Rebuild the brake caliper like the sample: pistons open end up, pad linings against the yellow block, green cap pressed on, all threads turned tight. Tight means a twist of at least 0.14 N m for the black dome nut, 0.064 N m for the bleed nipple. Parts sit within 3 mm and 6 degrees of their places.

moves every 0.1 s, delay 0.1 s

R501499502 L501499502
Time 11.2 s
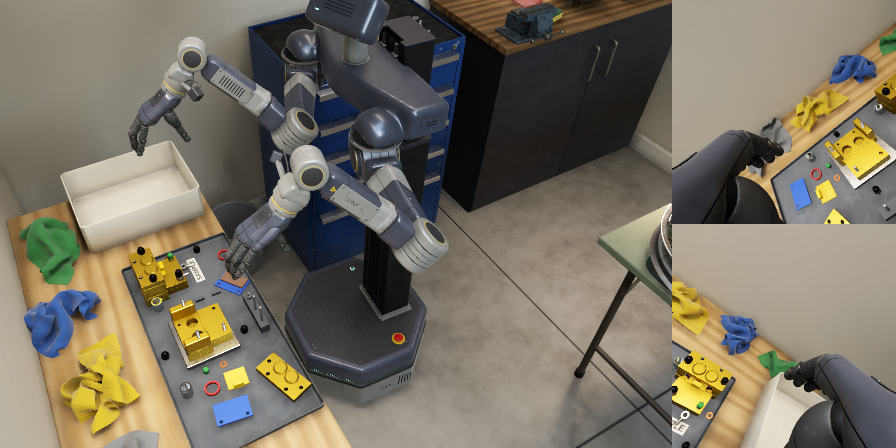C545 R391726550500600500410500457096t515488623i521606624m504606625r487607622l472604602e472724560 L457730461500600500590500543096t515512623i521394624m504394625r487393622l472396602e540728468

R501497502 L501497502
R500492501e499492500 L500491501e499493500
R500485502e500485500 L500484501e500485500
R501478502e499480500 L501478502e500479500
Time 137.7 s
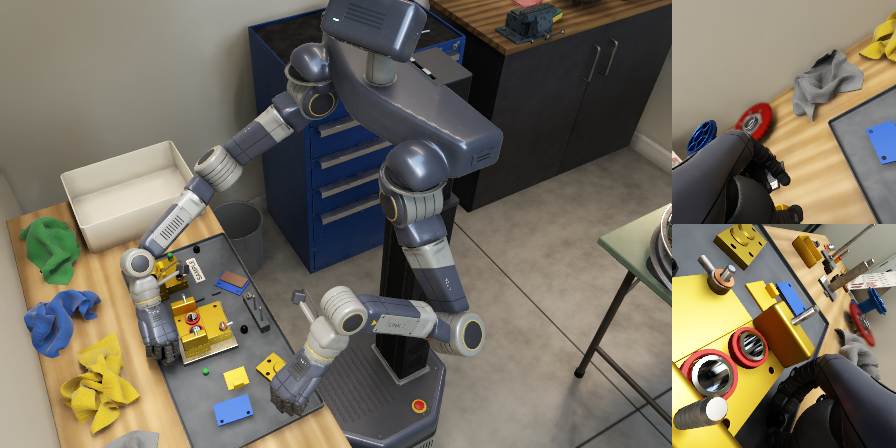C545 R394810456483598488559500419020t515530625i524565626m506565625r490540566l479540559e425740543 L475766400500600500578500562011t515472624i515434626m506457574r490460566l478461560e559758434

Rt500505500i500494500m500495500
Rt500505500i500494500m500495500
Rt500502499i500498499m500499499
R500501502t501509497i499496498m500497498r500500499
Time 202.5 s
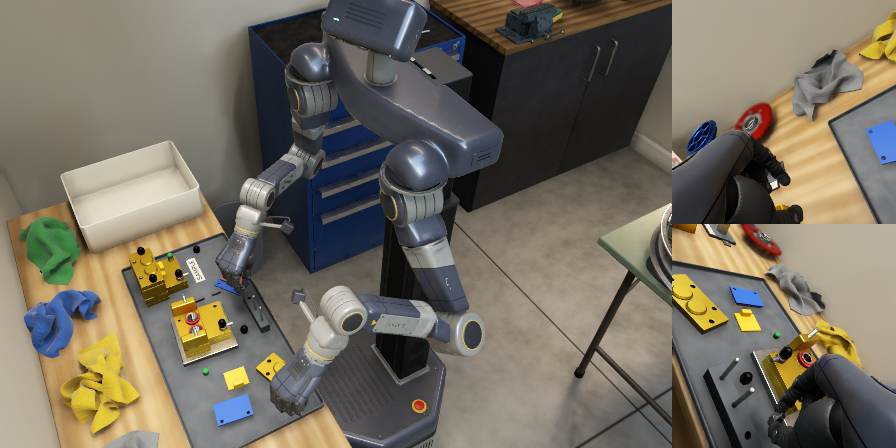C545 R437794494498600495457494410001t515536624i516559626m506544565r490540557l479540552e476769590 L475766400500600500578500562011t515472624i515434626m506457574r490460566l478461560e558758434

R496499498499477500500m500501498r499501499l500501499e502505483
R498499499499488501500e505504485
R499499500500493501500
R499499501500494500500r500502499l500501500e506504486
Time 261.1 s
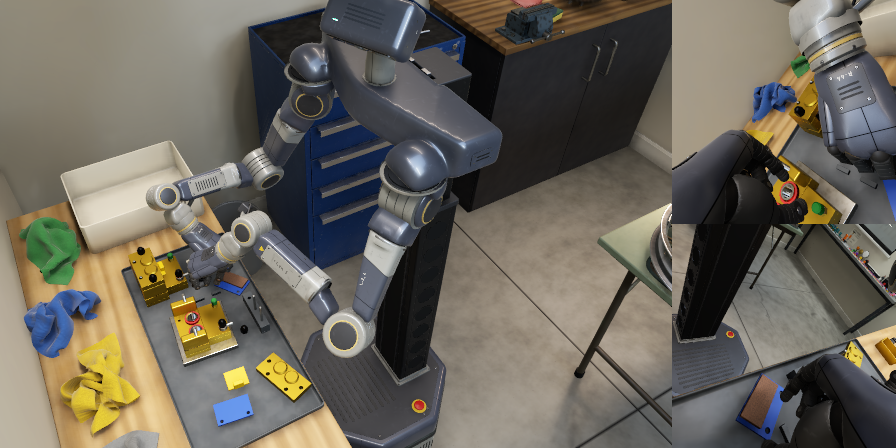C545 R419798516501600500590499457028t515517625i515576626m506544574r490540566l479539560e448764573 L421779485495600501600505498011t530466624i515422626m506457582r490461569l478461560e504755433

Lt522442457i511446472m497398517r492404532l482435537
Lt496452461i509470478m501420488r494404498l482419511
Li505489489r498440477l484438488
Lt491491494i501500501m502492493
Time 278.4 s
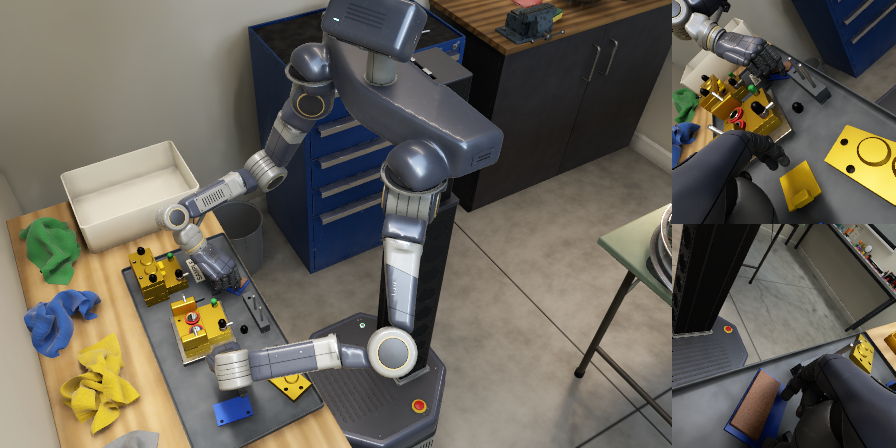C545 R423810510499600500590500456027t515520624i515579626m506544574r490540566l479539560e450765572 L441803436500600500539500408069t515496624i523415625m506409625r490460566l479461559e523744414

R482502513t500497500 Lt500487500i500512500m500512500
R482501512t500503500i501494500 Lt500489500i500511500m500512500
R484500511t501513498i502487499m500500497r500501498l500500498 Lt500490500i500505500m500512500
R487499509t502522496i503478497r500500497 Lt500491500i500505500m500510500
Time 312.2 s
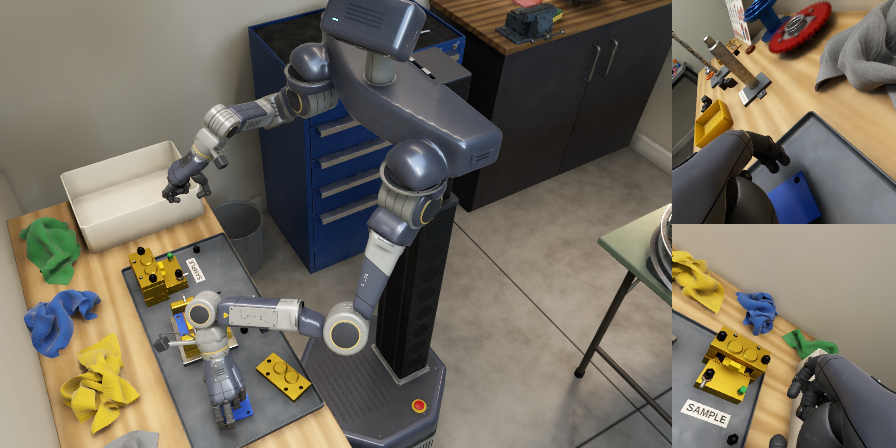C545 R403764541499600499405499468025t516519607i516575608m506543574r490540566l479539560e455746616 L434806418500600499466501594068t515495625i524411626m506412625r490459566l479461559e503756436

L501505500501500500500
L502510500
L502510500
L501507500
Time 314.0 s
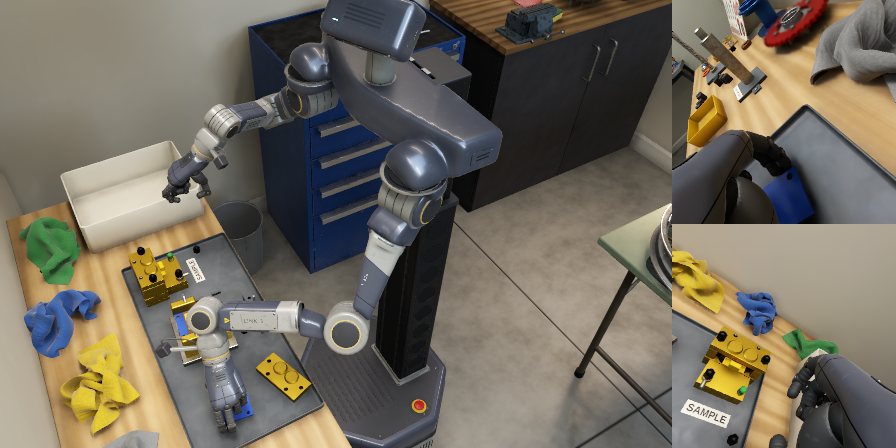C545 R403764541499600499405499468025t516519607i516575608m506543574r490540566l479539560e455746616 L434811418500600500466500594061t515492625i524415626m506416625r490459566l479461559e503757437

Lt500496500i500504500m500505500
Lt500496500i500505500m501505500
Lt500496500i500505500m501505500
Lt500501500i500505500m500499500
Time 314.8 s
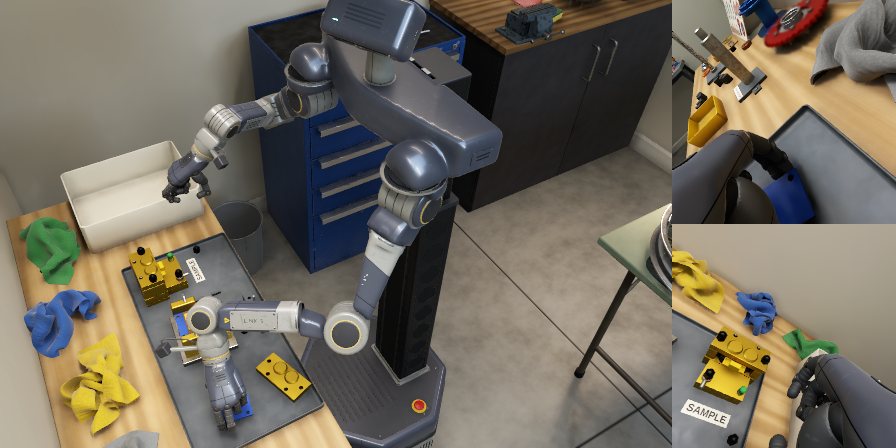C545 R403764541499600499405499468025t516519607i516575608m506543574r490540566l479539560e455746616 L434810418500600500466500594052t515490625i524423626m506422625r490459566l479461559e503757437

Lt503464491i498516496m499516495
L502496500t503464491i498518496m499518495r500500497l501499498
L502490500r500500497l501499498
L501482500t502465491l500500498
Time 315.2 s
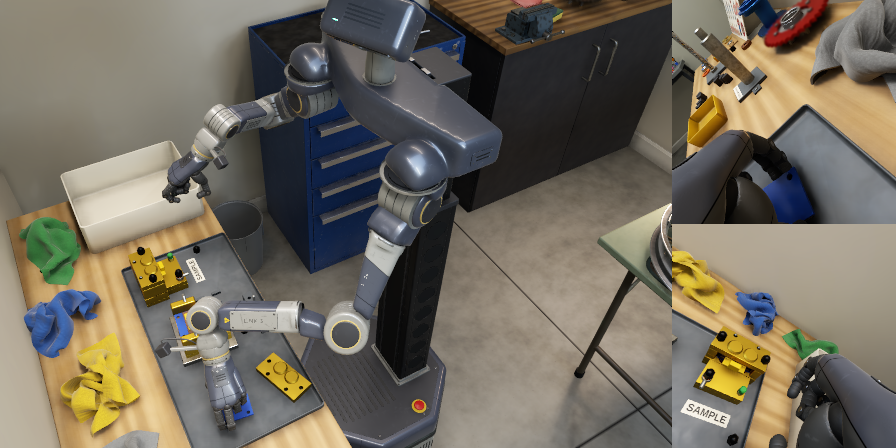C545 R403764541499600499405499468025t516519607i516575608m506543574r490540566l479539560e455746616 L434810418500600500466500594048t516486624i523423625m506423625r490459563l479461557e503757437

L500473501r500500497l500500498
L499468503500502500500e496492492
L498467506500505500500r500499497l500499498e495491491
L496468510500508499500
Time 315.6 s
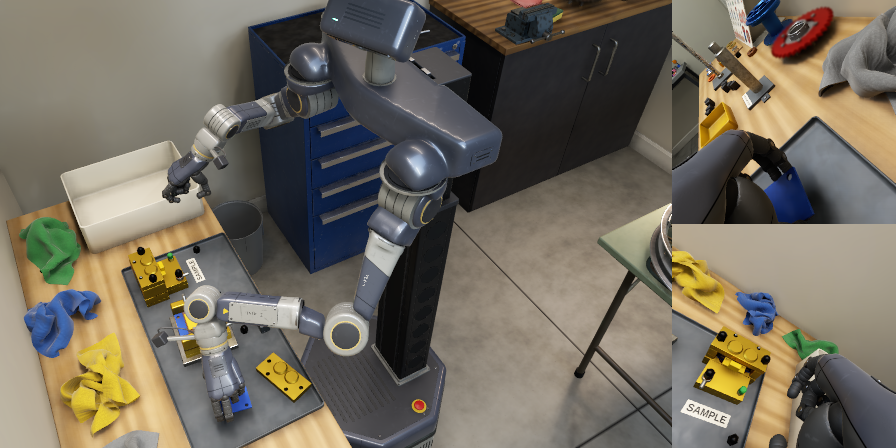C545 R403764540499600499405499468025t516519607i516575608m506543574r490540566l479539560e455746616 L434800418500600500467500594048t515487624i523424625m506424625r490459560l479460554e502755435

L493470516501512499500
L488474525501519498500r500499498l500499498
L484480534500526498500
L481485540500531498500e490493500
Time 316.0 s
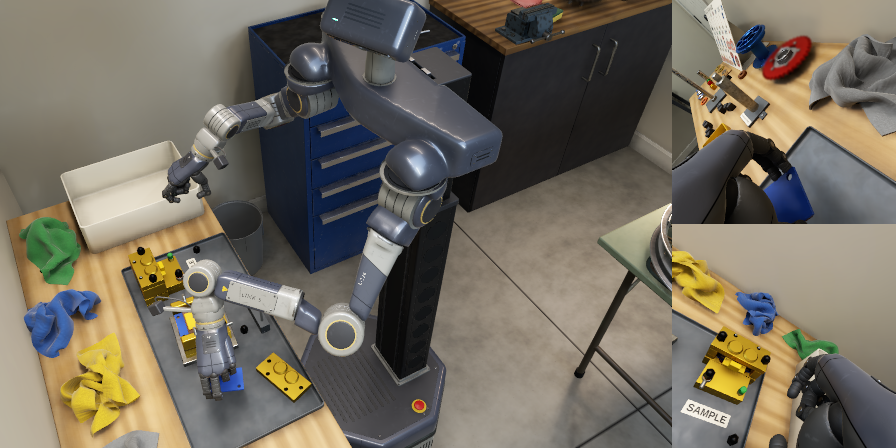C545 R403764540499600499405499468025t516519607i516575608m506543574r490540566l479539560e455746616 L430787426502600501487500599048t515486624i523424625m506424625r490458557l478459552e500752433

L479490542500533498500e489492500
L479491543499533498500e487492501
L480492543499533498500e486491502
L480492543499533498500e486490503
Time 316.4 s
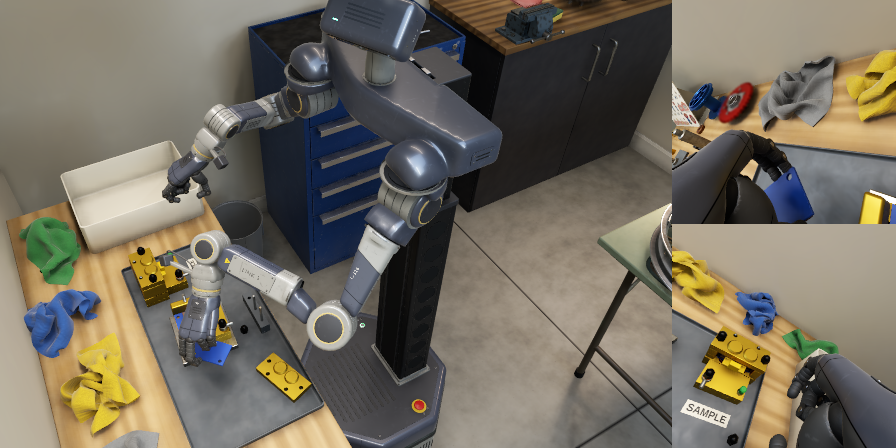C545 R403764541499600499405499468025t516519607i516575608m506543574r490540566l479539560e455746616 L421782444505600498535500594048t515486624i523424625m506424625r490458556l478458551e495749433

L479491544499533498500e485489504
L480494542499532498500e486490504
L483498537499529499500e489492504
L486505530499524500500e493496504
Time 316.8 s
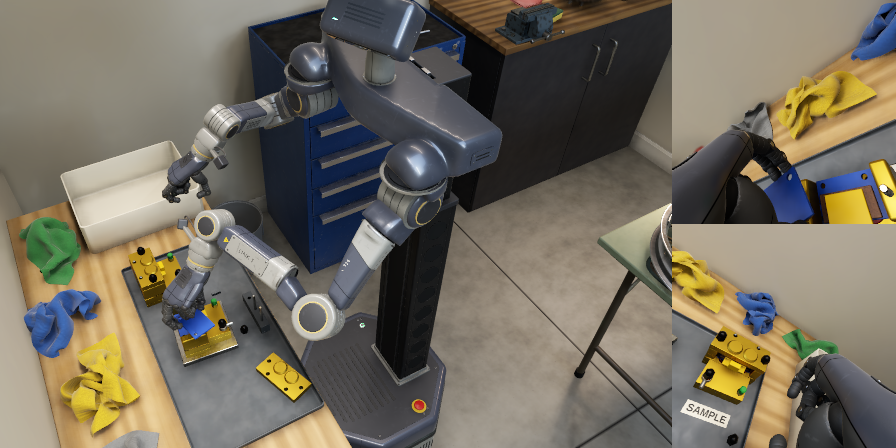C545 R403764541499600499405499468025t516519607i516575608m506543574r490540566l479539560e455746616 L411779464506600492577500564048t515486624i523424625m506424625r490458556l478458551e488745435

L490514522500518500500e497501504
L495519513500511500500e500504504
L499518506
L501512501500501500500
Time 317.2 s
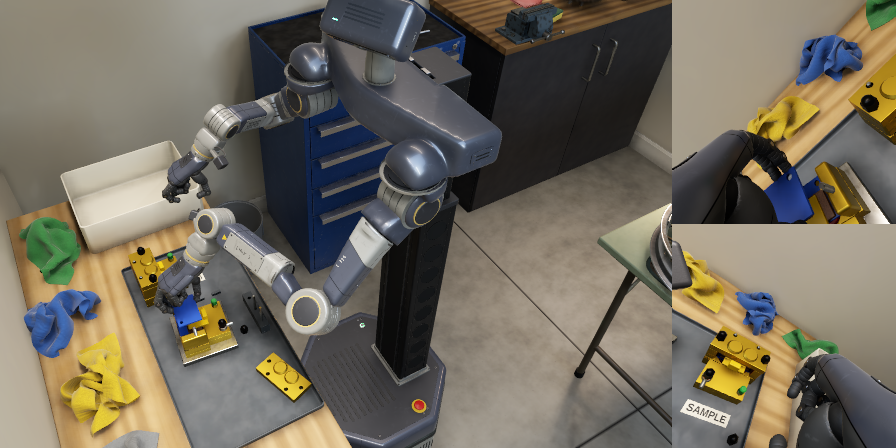C545 R403764541499600499405499468025t516519607i516575608m506543574r490540566l479539560e455746616 L406784474505599489592500540048t515486624i523424625m506424625r490458556l478458551e486744437

L501504500t501465491i499518497r500499499
hold
hold
hold
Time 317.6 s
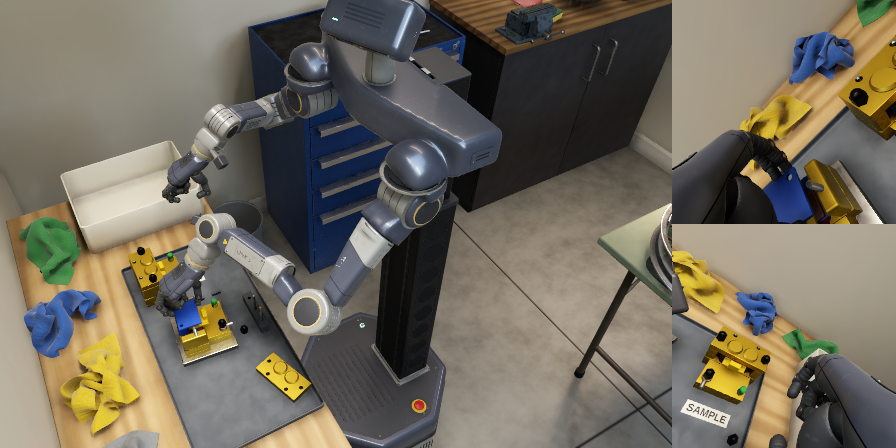C545 R403764541499600499405499468025t516519607i516575608m506543574r490540566l479539560e455746616 L406788475505599489592500539048t515486624i524424625m506424625r490457556l478458551e487745438

L501502498501499501500
L501505498502498502500
L501506498
L501506499
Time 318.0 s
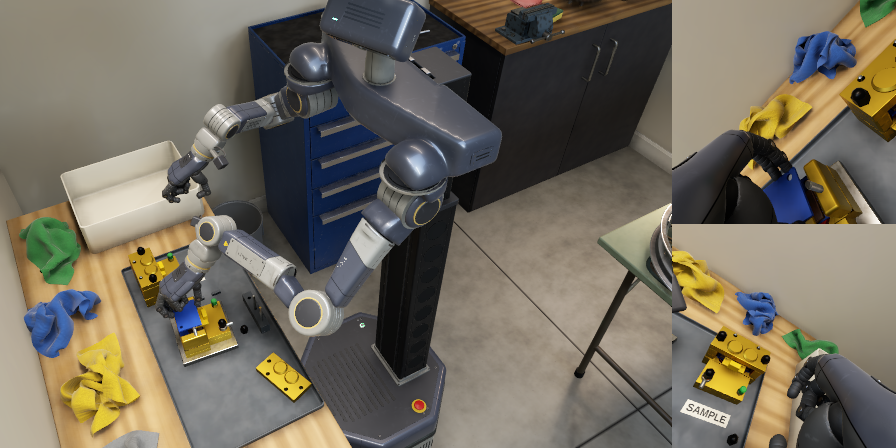C545 R403764541499600499405499468025t516519607i516575608m506543574r490540566l479539560e455746616 L406789474504600491592500540048t514486624i524424626m506423625r490457556l478458551e488746438

L501506500
L501505500
hold
L502500500
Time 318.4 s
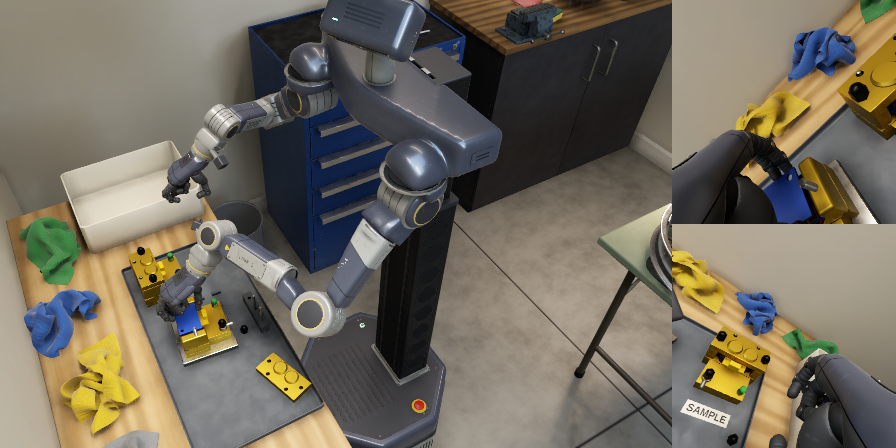C545 R403764541499600499405499468025t516519607i516575608m506543574r490540566l479539560e455746616 L405792474503600491591501540048t514486624i524424626m506423625r490457556l478458551e489748438

hold
hold
hold
L501498500500499500500t504465491
hold
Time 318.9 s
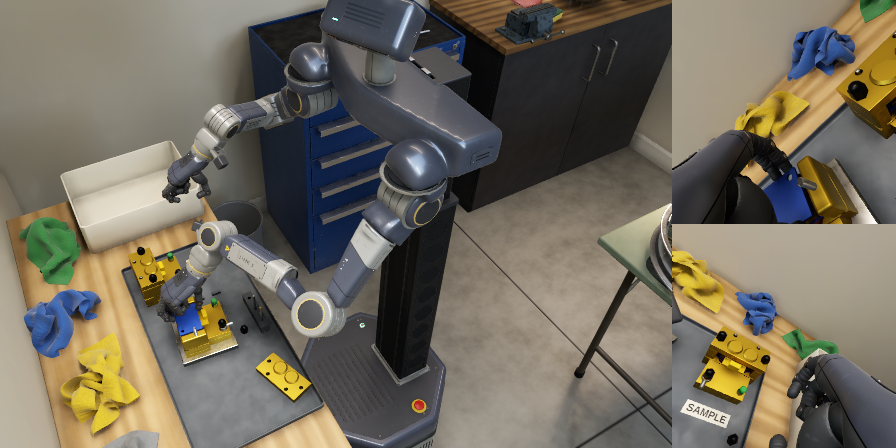C545 R403764541499600499405499468025t516519607i516575608m506543574r490540566l479539560e455746616 L406793474503600491591501540048t514486624i524424626m506423625r490457556l478458551e489748438

L501499500
L501499500
hold
Lt502473495i499513498m500514496
Lt500491499i500505499m500505499
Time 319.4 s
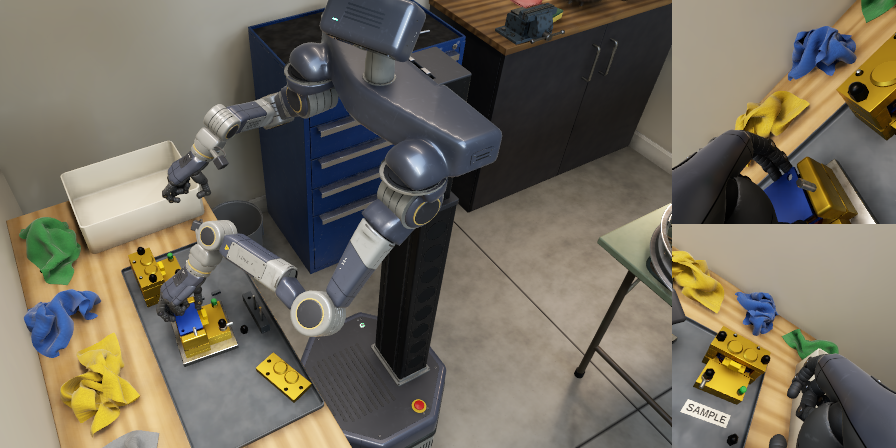C545 R403764541499600499405499468025t516519607i516575608m506543574r490540566l479539560e455746616 L405793474503600491591501541048t515487624i524424626m506423625r490457556l478458551e488748438

Lt500501500i500499500m500499500
Lt500502500i500498500m500498500
Lt500503500i500496500m500497500
Lt500503500i500496500m500496500
Lt500506500i500492500m500492500r500502504l500501504
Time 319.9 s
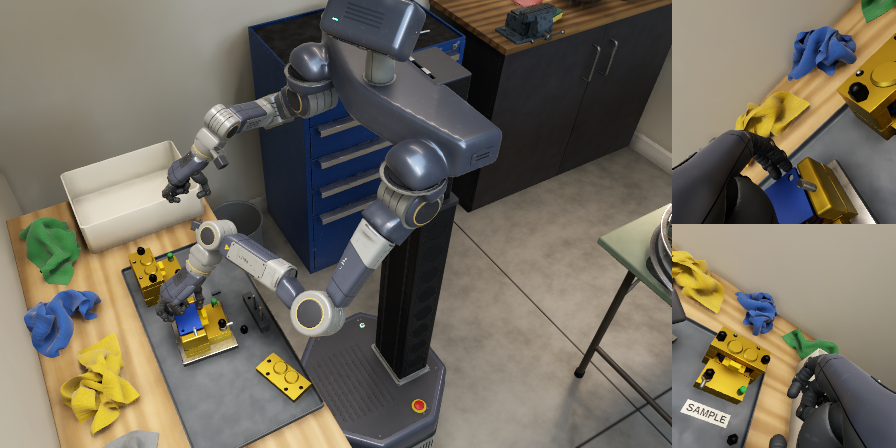C545 R403764541499600499405499468025t516519607i516575608m506543574r490540566l479539560e455746616 L405792474503600491591501541054t515490625i524421626m506421626r490457556l478458551e488748438

Lt500503500i500494500m500494500r500501503l500501503
Lt500501500r500502507l501502506
Lr500501504l500500503
Lt500499500l500500503
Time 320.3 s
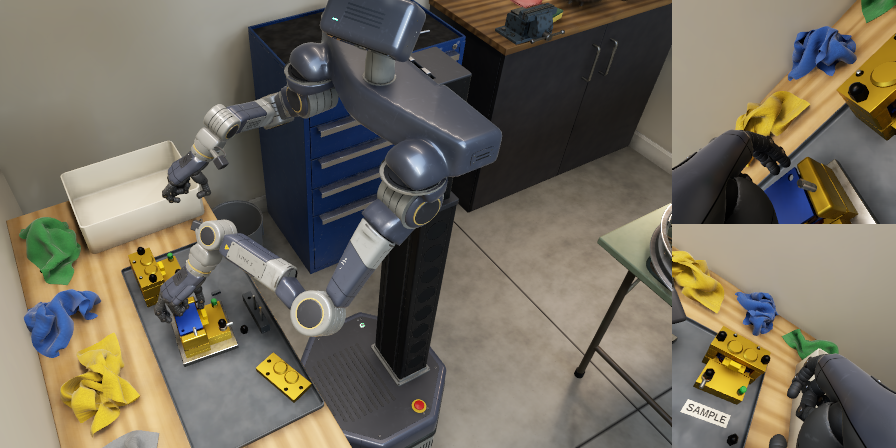C545 R403764541499600499405499468025t516519607i516575608m506543574r490540566l479539560e455746616 L405792474503600491591501541064t515494625i524414626m506414626r490459561l478460555e488748438

L501494500t500499500r500500502l500500502
L502488500r500500502
L502485499
L501485499r500500502l501500501
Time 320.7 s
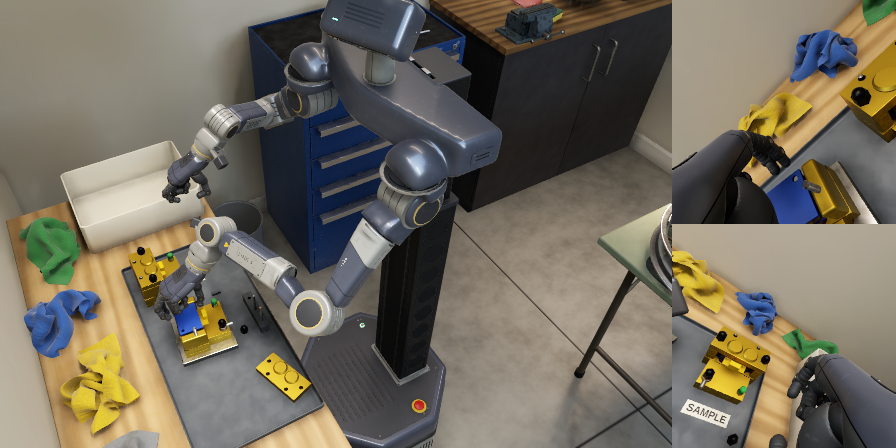C545 R403764541499600499405499468025t516519607i516575608m506543574r490540566l479539560e455746616 L406789474503600491591500541063t515493625i524414626m506414626r490460564l478460558e488747438

L501490499r500500502
hold
Ll500501501
hold
L502498500
L503491499e498495496
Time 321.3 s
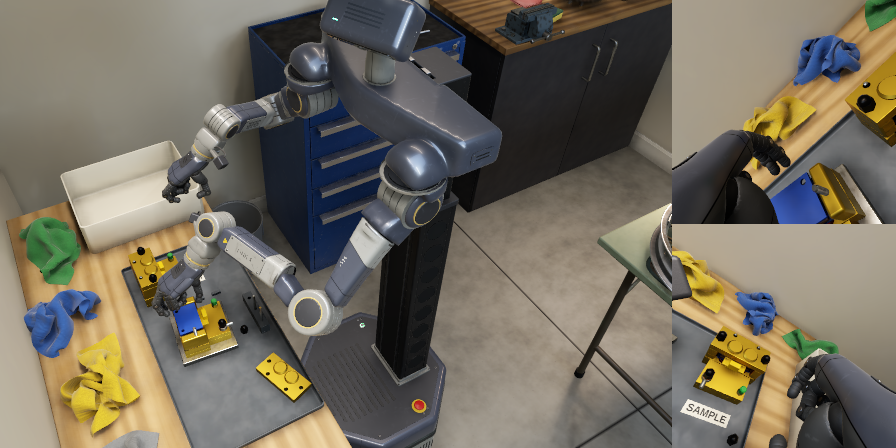C545 R403764541499600499405499468025t516519607i516575608m506543574r490540566l479539560e455746616 L405786474503600491591501541063t515493625i524414626m506414626r490460566l479461559e487746438

L505484497501499500500
L516482492501497500500
L528484485501495501500
L540494477502492501500e531513483
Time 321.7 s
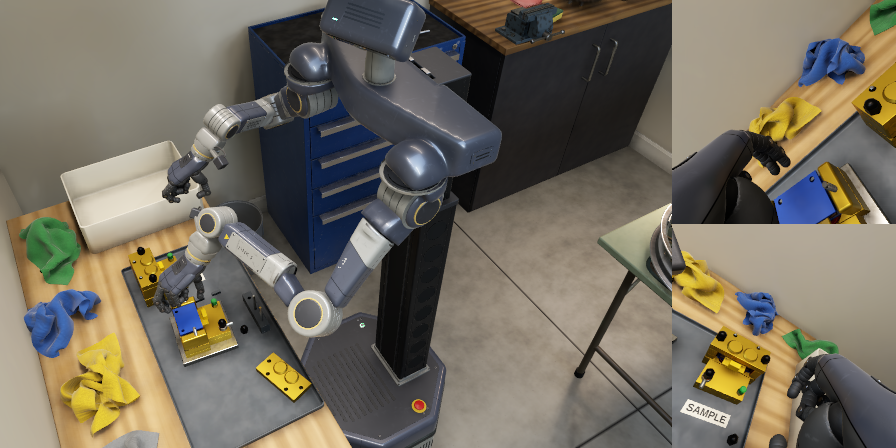C545 R402764541499600499405499468025t516519607i516575608m506543574r490540566l479539560e455746616 L409781473504600492590500543063t515493625i524414626m506414626r490460566l479461560e488745435

L549505472502491501500e543519484
L553512471501490501500e552523488
L554514471502489500500e557522493
L553514471502490500500e561519498
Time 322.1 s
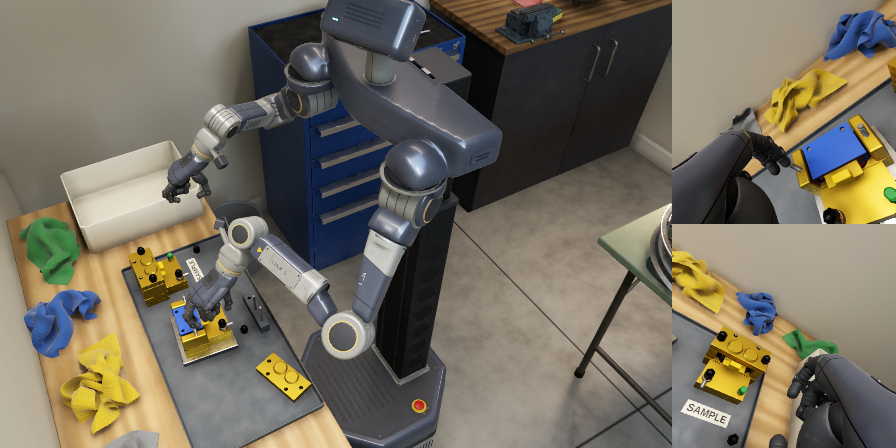C545 R403764540499600499405499468025t516519607i516575608m506543574r490540566l479539560e455746616 L428781461502600495584501555063t515493625i524414626m506414626r490460566l479461560e507753428

L551515472501490501500e562513499
L551516473501490501500e560497489
L551519472502491500500e560487485
L545525476502492500500e555485491
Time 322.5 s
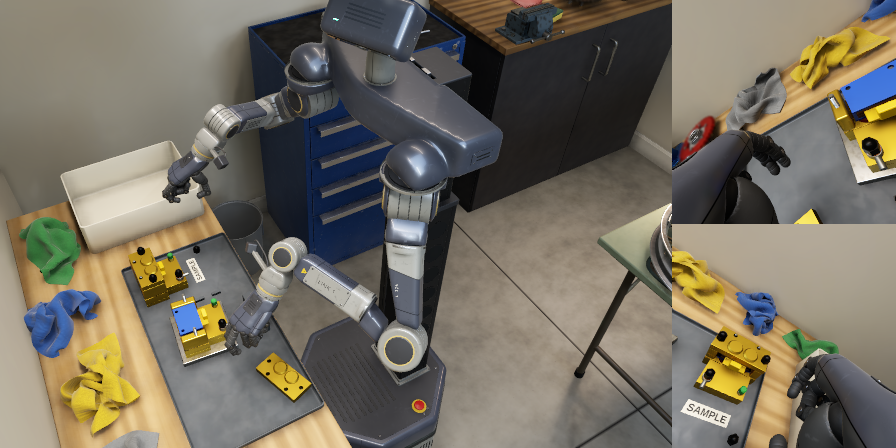C545 R403764541499600499405499468025t516519607i516575608m506543574r490540566l479539560e455746616 L451788449500600498574501567063t515493625i524414626m506414626r490460566l479461560e534757426

L535529482501493500500e543486496
L521526489500496500500
L509520495
L503511499
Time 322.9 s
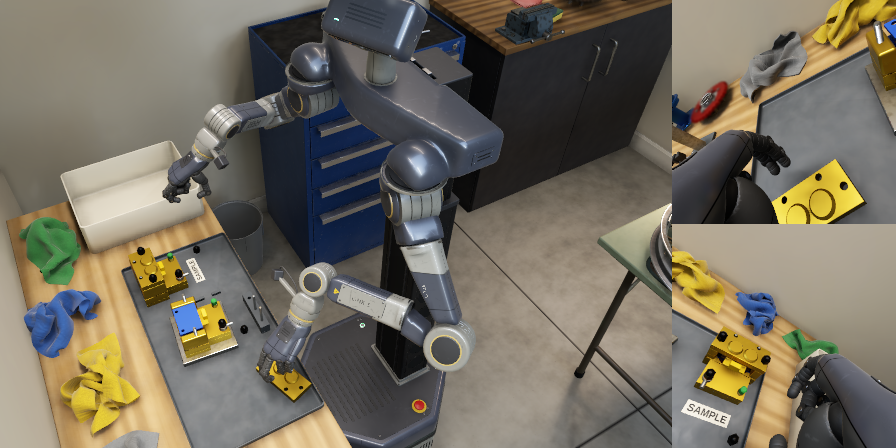C545 R403764540499600499405499468025t516519607i516575608m506543574r490540566l479539560e454746616 L466799441499600500567500574063t515493625i524414626m506414626r490460566l479461560e554751423

hold
hold
hold
L500505501t500503500i500497500m500497500
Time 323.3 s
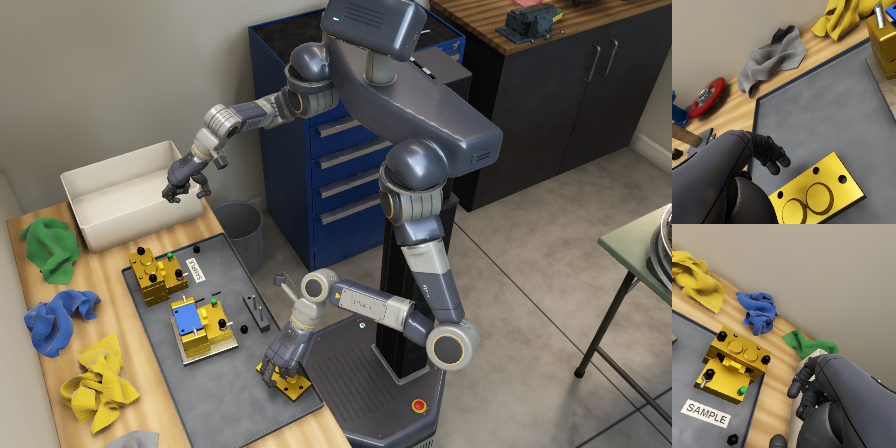C545 R403764540499600499405499468025t516519607i516575608m506543574r490540566l479539560e454746616 L466802440500600500567500574063t515493625i524414626m506414626r490460566l479461560e555751423

L499510502
L499513501
L500513500t500501500
L501510500
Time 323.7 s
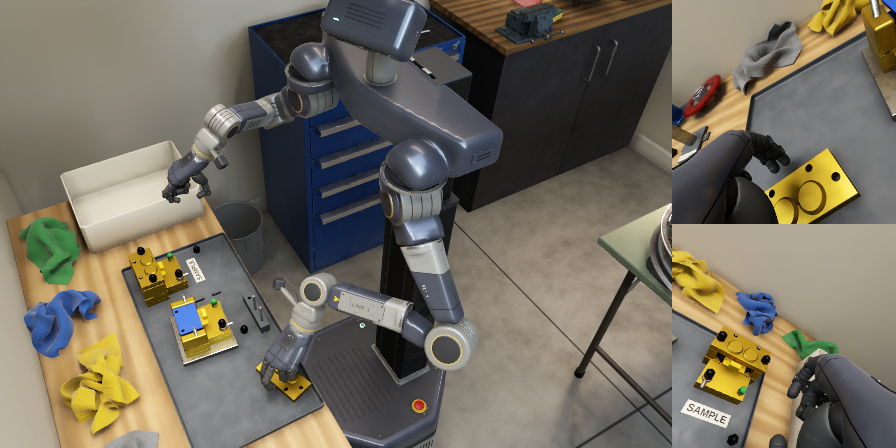C545 R403764540499600499405499468025t516519607i516575608m506543574r490540566l479539560e454746616 L466807441500600500567500574069t515495625i524411626m506412626r490460566l479461560e554752424

L501506501
L501503500
hold
hold
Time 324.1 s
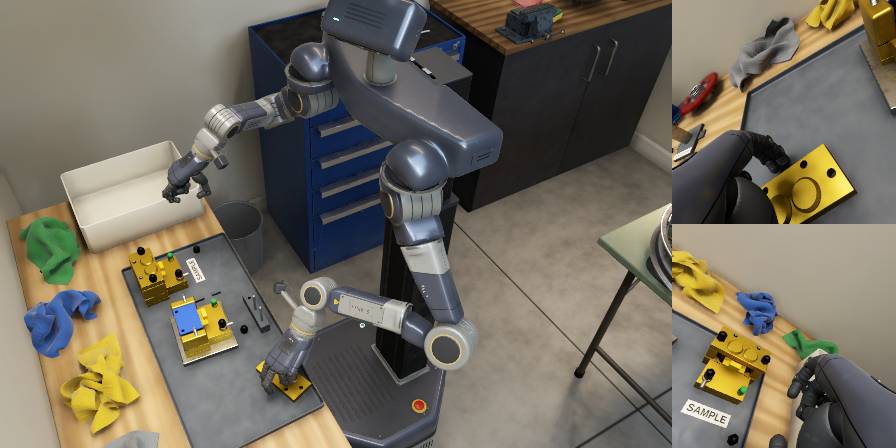C545 R403764540499600499405499468025t516519607i516575608m506543574r490540566l479539560e454746616 L466809441500600500567500574069t515495625i524411626m506411626r490460566l479461560e554752424

hold
Lt500496500i500504500m500505500
hold
Lt500496500i500504500m500505500
Lt500496500i500504500m500505500
Lt500496500i500505500m500505500
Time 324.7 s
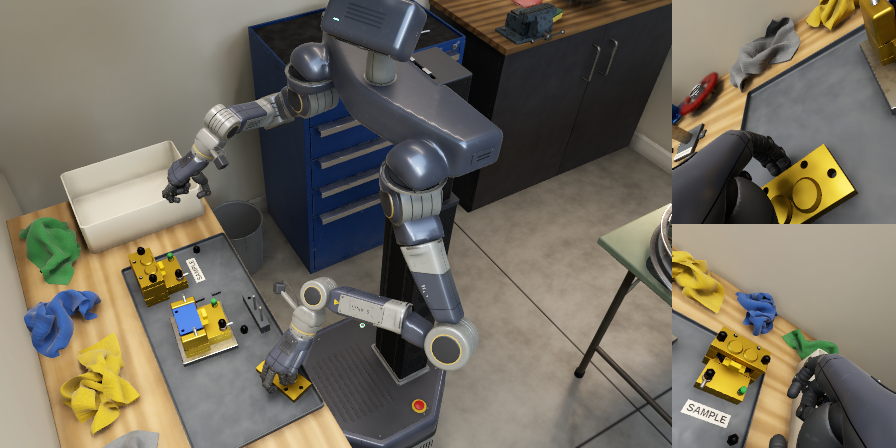C545 R403764540499600499405499468025t516519607i516575608m506543574r490540566l479539560e454746616 L466809441500600500567500574061t515492625i524415626m506416626r490460566l479461560e554752424

Lt500496500m500505500
Lt500501500i500505500m500500499
Li500505500
Lt500493500i499503500m500504499
Lt501478497i499508499m500511498r500500497l500499498
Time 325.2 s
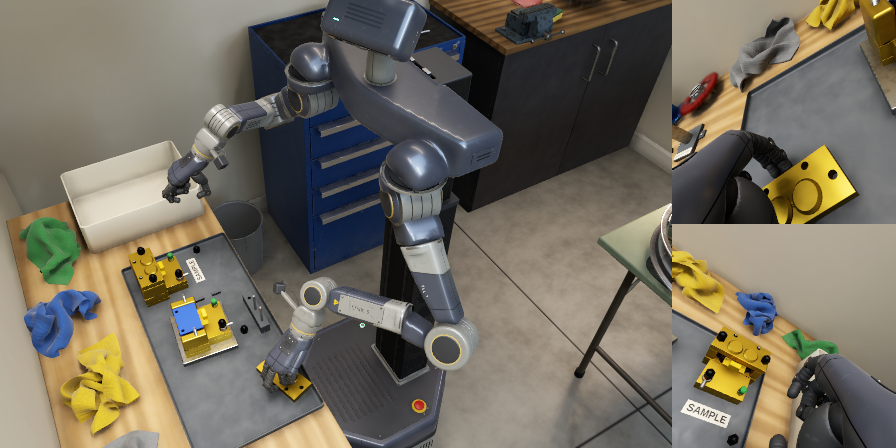C545 R403764540499600499405499468025t516519607i516575608m506543574r490540566l479539560e454746616 L466809441500600500567500574056t515491625i524421626m506419625r490460566l479461560e554752424

Lt503465493i498514498m500517496l501500497
Lt503464492i499516497m500517496
L501496500t503464491i498518496m499519495r500500497l501499497
L501490500l501500497
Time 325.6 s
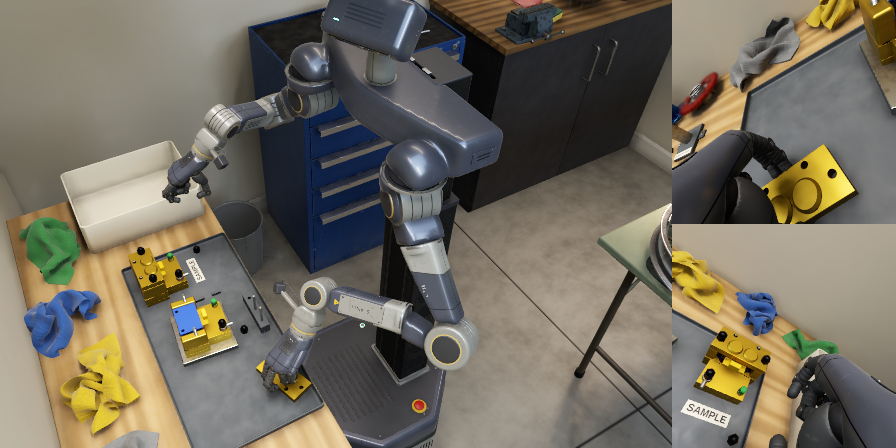C545 R403764540499600499405499468025t516519607i516575608m506543574r490540566l479539560e454746616 L466809441500600500567500574052t515488624i524421626m507421625r491460563l479461557e554752424

L499482501i498518497r500500497
L496475503500501500500r500500497l500500498
L490471507500502500500
L483472510500504500500t502464491r499499497l500499498
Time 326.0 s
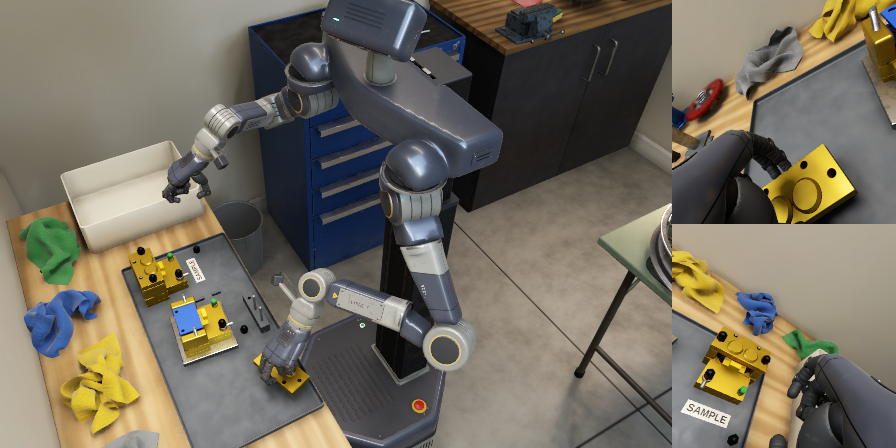C545 R403764540499600499405499468025t516519607i516575608m506543574r490540566l479539560e454746616 L464801441500600500568500574052t515488624i523421625m506421625r491460559l479460554e553752424

L473475514500506500500
L463476518500508500500e455511504
L457478523500510500500r500499499l500499499e447506502
L453480524500510500500e443499501
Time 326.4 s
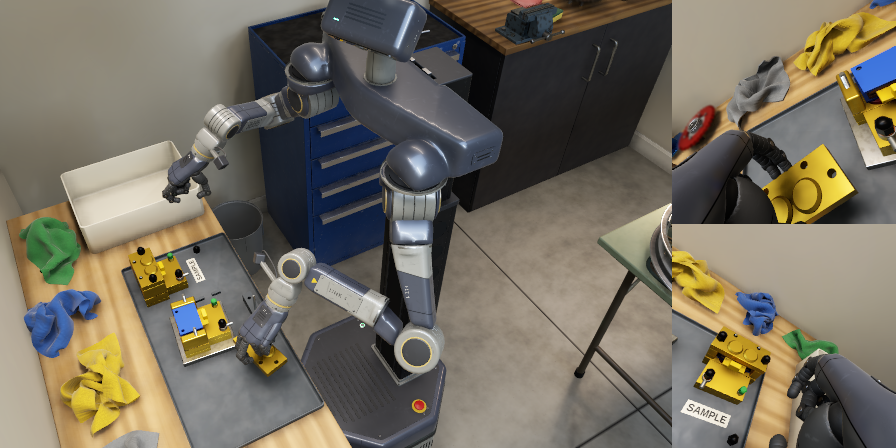C545 R403764540499600499405499468025t516519607i516575608m506543574r490540566l479539560e454746616 L451790448501600500575499566052t515488625i523421626m506421625r490459557l479460552e539757425

L452480525500510501500e442492500
L451480525500511502500r500499499l500499499e444485499
L452481524500511501500e447481501
L453482523500510501500e451479504
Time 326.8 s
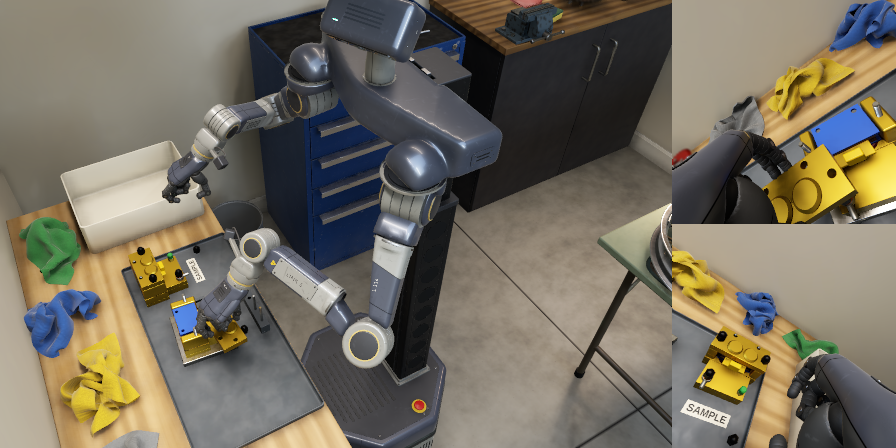C545 R403764540499600499405499468025t516519607i516575608m506543574r490540566l479539560e454746616 L429782459501600500585499553052t515488625i523421626m506421625r490458556l478458551e513754426

L458486521500509502500e460481507
L465492517500508502500e470485508
L476499512500505501500e481491507
L487506506500503501500e492497504
